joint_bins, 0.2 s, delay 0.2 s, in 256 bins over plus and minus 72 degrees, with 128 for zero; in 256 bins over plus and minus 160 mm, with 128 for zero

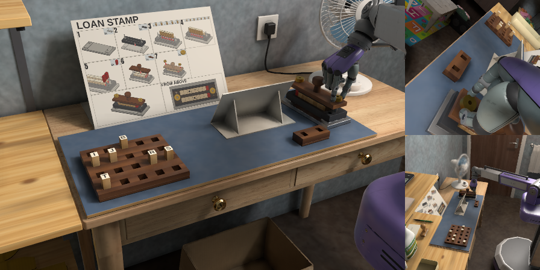R joints 25 83 198 31 -103 -120, 631 -178 95, -1 -1 -100, -11 99 0, 4, tips 15 30 122, 16 65 123, 7 33 77, -8 29 70, -16 29 61. Torso joints 635. Base. Camera -188 558 566, 80 -33 -50, -38 -93 1

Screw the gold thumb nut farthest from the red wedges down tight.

128 127 92 128 153 161 0 128 128 128 128 128 128 128 128 127 128 128 128 128 128 128 128 128 128 128
